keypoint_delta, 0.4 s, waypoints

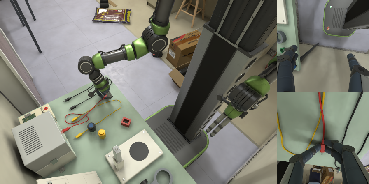R -149 856 592, 4 99 10, -82 -2 57, 6, tips 0 -13 145, 12 11 146, -12 10 147. L 392 722 364, -16 98 -11, 79 20 58, 126, tips 0 75 145, 12 -74 147, -12 -74 147. Base. Camera 873, 4 81 59, 100 -4 0

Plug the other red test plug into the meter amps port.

R501502500496500503506500496t500524488i500483493m500480491 L500500500 B500500500
